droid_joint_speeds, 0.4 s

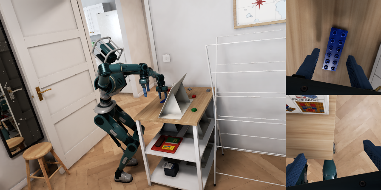R joints -36 132 43 111 -59 78 -135, 409 -255 997, 0 0 -100, 0 -100 0, 110. L joints 72 32 -82 94 -105 90 -53, 470 119 795, 0 0 -100, 91 -41 0, 52. Torso joints 316. Base. Camera 784 -1794 1531, -24 91 -33, 97 20 -17

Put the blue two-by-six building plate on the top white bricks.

[0.00, 0.00, 0.00, 0.00, 0.00, 0.00, 0.00, 0.00, -0.07, -0.01, -0.04, -0.06, -0.07, -0.09, -0.03, 0.52, 0.000, 0.000, 0.000, 0.000]
